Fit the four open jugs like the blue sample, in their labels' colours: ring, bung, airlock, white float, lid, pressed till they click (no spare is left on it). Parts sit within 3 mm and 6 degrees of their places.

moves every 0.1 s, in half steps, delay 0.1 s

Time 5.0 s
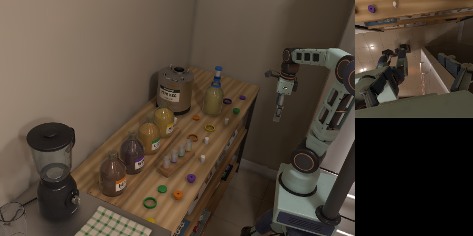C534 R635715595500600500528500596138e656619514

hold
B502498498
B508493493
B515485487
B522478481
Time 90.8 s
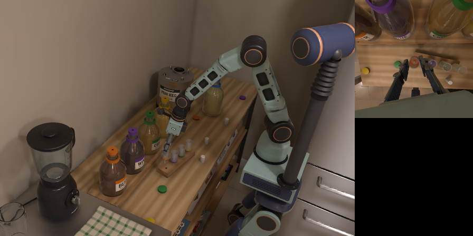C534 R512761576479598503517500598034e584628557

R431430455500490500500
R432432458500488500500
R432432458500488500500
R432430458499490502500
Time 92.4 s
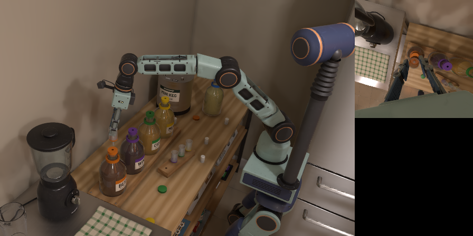C534 R458714542479598498491500600034e561647546

hold
hold
hold
hold
R500514500
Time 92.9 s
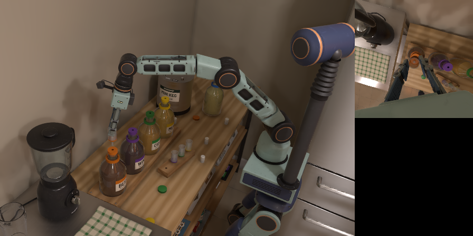C534 R458714542479598498491500600034e560647546

R500528500
R500532500
R500530500
R500532500
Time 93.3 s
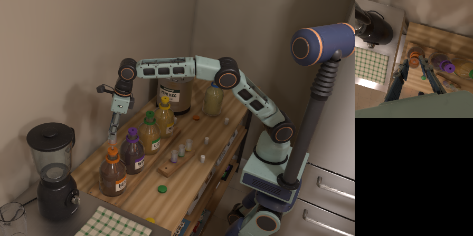C534 R458720542479598498491500600034e560647546

R500538500
R500542500
R500540500
R503536499
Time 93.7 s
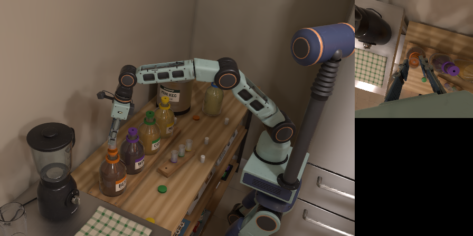C534 R458726542478597498491500600034e560648546

hold
R500534500
hold
R500534500500500496490
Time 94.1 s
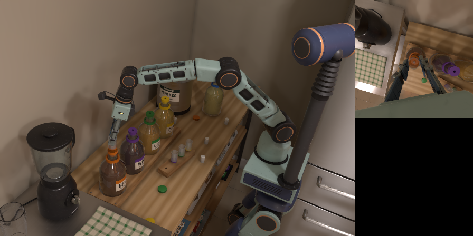C534 R458726542477597498491500600034e560647546

R500540500
R501546498
R501548498
hold
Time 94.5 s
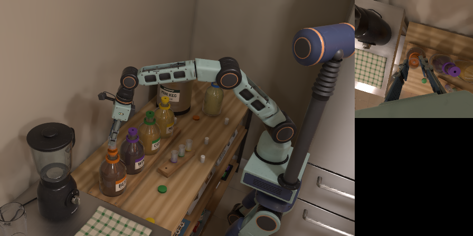C534 R458727542476597498491500600034e560647546

hold
R500528500
R500512500
R500504500
R502500501499500497513
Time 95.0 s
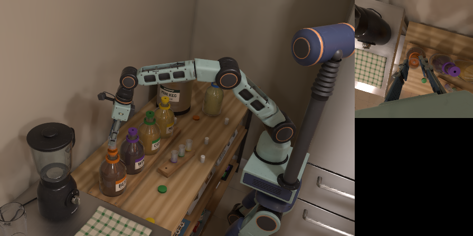C534 R458727542478597498491500600034e560648546

hold
R500498500
hold
hold
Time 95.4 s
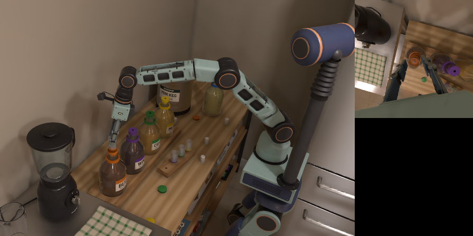C534 R458727542479598498491500600047e560648546

hold
R511492502
R524488503500502500500
R550496506499504497500e538464495
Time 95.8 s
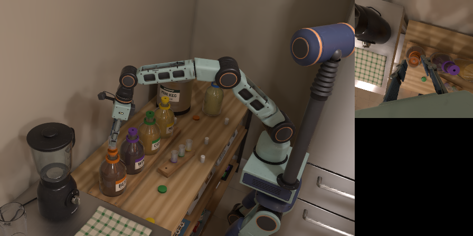C534 R459726542479598498491500600047e561647546

R570512511499506495500
R584524519500508493500
R589532534500510493500
R586540544501510491500
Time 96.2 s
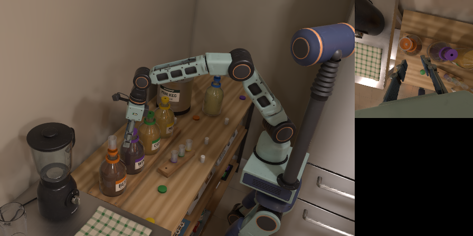C534 R475729546482598498496501600047e571638546

R579544551499510490500
R571548561499512490500
R566550569501512491500
R560552572501510491500
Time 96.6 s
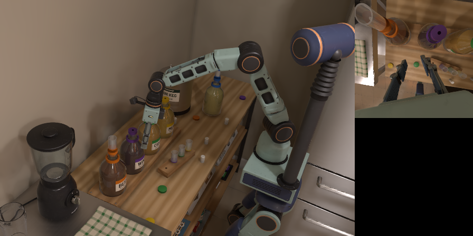C534 R492739558488599499505502600047e579632550

R556554575501510491500
R555552572501512491500
R558552567501512491500
R566552562501510491500
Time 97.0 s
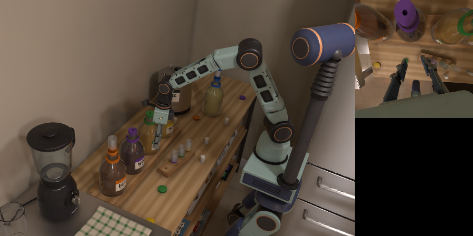C534 R504750573494600499513501599047e579631555

R570550558501510491500e499502513
R571546553501510494500e500500512
R562540548501508494500
R544528540
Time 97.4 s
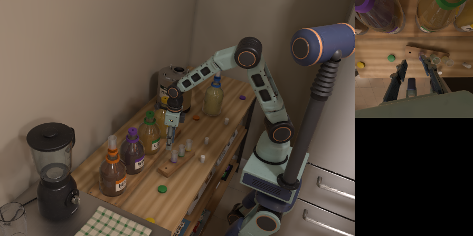C534 R519761585499600500520501598047e579631559

R528520528
R514512515
hold
R499502502
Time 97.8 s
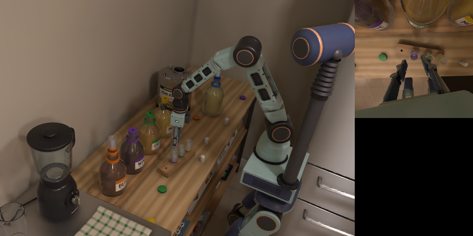C534 R525765591500600500521500598047e579632562

hold
hold
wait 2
R500516500
R500534500
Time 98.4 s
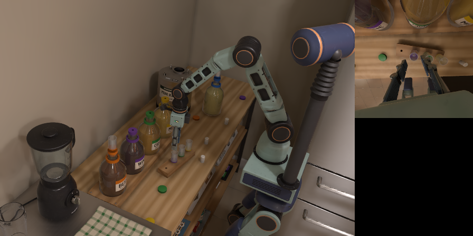C534 R525765591500600500521500598047e578632562

R500550500
R500558500
R502550501
R502532501
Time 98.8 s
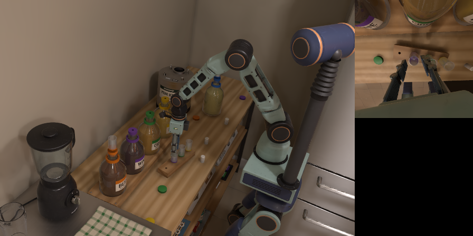C534 R525776591501600500521500598047e572636563

R501516498
R501506498500502500479
R500502500
hold
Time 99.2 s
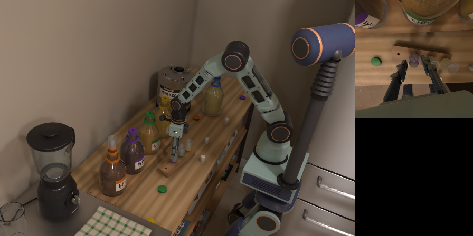C534 R525779591500600500522500598041e569638564

hold
hold
hold
R500478500
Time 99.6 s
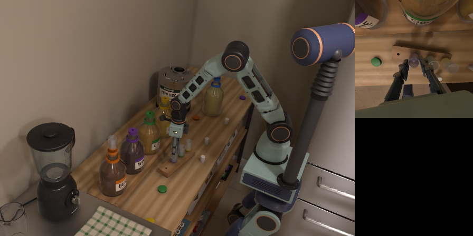C534 R525779591500600500522500598034e569638564

R498452499
R494428499500498500500
R483414497
R466410491500498500500
